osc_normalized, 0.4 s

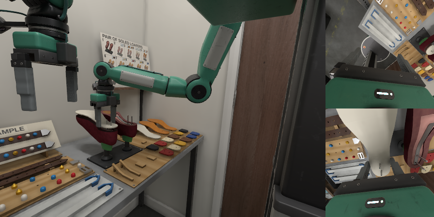R 516 -64 167, 0 0 -100, 2 -100 0, 61. L 340 193 301, 0 0 -100, 50 -86 0, 110. Base. Camera -37 343 353, 55 -82 -18, -83 -56 5

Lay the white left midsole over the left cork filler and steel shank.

[-0.001, 0.005, -0.086, -0.002, 0.006, 0.000, -0.37, 0.000, 0.000, 0.000, 0.000, 0.000, 0.000, -1.00, 0.000, 0.000, 0.000]
